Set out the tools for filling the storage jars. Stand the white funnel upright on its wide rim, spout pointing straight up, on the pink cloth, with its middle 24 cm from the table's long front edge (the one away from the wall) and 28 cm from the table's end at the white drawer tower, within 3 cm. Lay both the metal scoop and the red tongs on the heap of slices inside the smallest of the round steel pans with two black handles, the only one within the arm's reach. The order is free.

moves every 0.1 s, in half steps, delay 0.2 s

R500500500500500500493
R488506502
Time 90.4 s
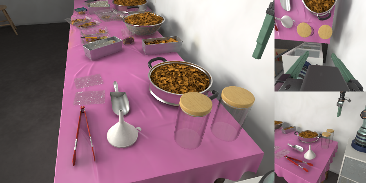C537 R582553358500600500597500523080

R472514503502496500500
R448526506502494500500
R426536508502492500500
R414544508502490500500
R408546509502490500500
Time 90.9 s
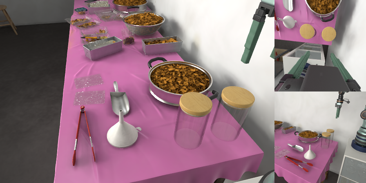C537 R576556359500600501597499525073

R404548510504490501500
R405548512504492501500
R404546510502492502500
R402546510504492501500
R403548512505494503500
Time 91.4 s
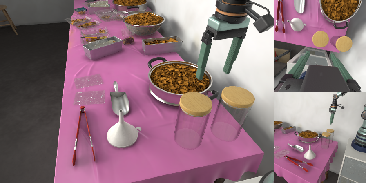C537 R549570362499600504594499534073

R403548512
R400546511503498504500
R400546511
R402548510503500504500
R402548510503502504500
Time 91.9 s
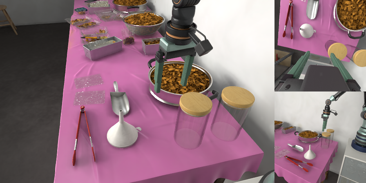C537 R522583366497600506592500538073

R400548511503504506500
R400546511503504506500
R400546511503506506500
R402548510503508506500
R403548512501508506500
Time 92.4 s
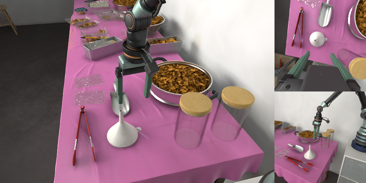C537 R496596369494600507593503536073

R401548512501508504500
R402550510501510506500
R404552510501510506500
R412556510501510506500
R425564512501510504500
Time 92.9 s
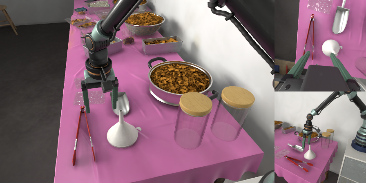C537 R470609372491599508596506528073

R445562510501506504500
R469554508
R487536505
R496514501500502502500
R498502500
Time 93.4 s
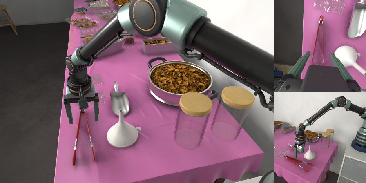C537 R455625374490599509597508523073

hold
hold
R498508500
R492522501
R488540502
R489552504
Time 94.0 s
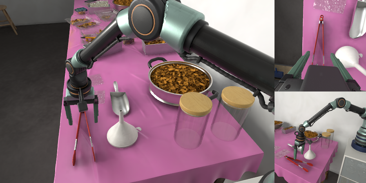C537 R454626374489599509597509522073

R491554504
R493548503
R496536503
R498522502500500500460
R498512502500500500460
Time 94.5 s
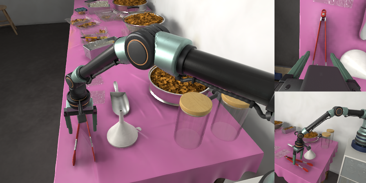C537 R452639375489599509597509522073

R498508502500500500460
R498504502500500500460
R498502500500500500463
hold
R500500498
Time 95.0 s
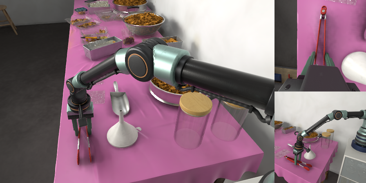C537 R451642376490599509597508522028

hold
hold
R500500500502502502500
R500500500508502509500
R498498502513502516500
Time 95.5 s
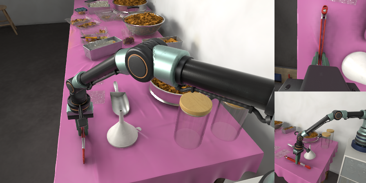C537 R451642375489599509597508522011

R498498502514502518500
R500494502514504518500
R500482502
R503464504
R505438505
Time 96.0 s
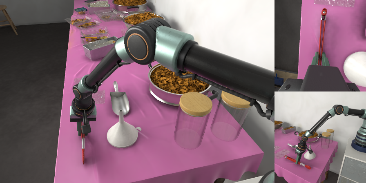C537 R451642375478596519596518521011

R509420506500500500500
R519410513
R532408520502502498500
R548416530
R562428537501504496500
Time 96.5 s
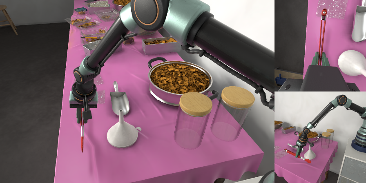C537 R453624377476595521596519521011

R573444543499506494500
R580456548499506494500
R587468551501506494500
R590478554501506496500
R592488556501506494500
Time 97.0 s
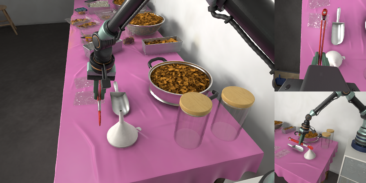C537 R468607386480596522597516517011

R592494556499506494500
R592498554499508494500
R592502556499508496500
R592508556499506496500
R593510554499506496500
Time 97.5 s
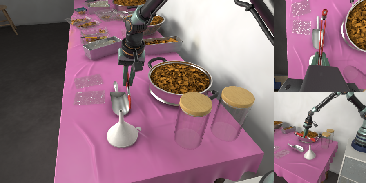C537 R492603400486596523599511512011

R592510554499506496500
R592510554499506496500
R592510554499506496500
R591510552499506496500
R592510554499504496500
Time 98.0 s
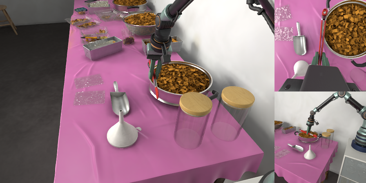C537 R520606416493597522600506505011

R592510554497504496500
R591512552497504496500
R587512551499504496500
R578516546
R567520540500502498500
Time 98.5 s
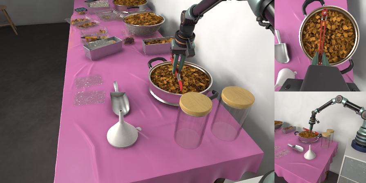C537 R542608429497598520600503501011

R544524526
R523526514
R509516506500500500500
hold
hold
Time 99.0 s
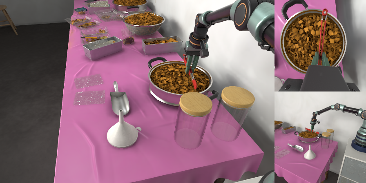C537 R560615438500598519600501499011

hold
R498508500
R500516500
R500520500
R500520500
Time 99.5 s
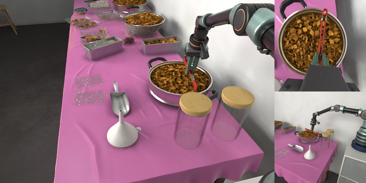C537 R560617439500598519600501499011

R500516500
R500510500
R500506500
R500506502500500500540
R500504502500500500540
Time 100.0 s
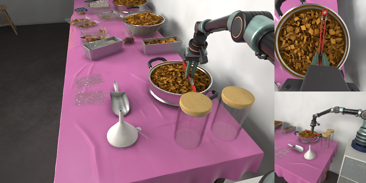C537 R560621439500598519600501499011

R500502500500500500540
R500500500500500500521
hold
hold
hold
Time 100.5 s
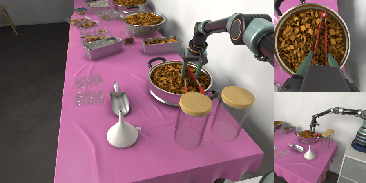C537 R560622439500598519600501499051

hold
hold
hold
R500498498
R499482494
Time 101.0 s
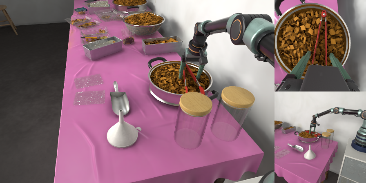C537 R560622439500598519600501499067

R495462493502500500500
R470450493506498501500
R442448495513496502488
R416468499517496505500
R401490504520496507500
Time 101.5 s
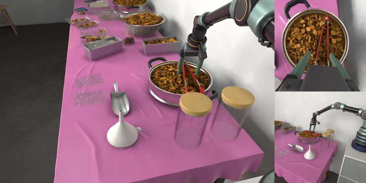C537 R555613438499597523600501500067

R394504508520494508500
R392510510520494508500
R390512510520494510500
R390512508521494512500
R390512508519496513500
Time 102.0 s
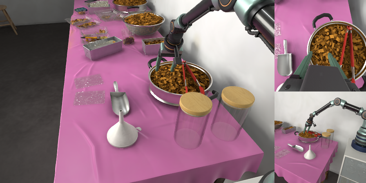C537 R528612440491591540600507505055

R390510508519496515500
R390512508519494515500
R393518506517494515500
R400530500515494514500
R414540496512496512500
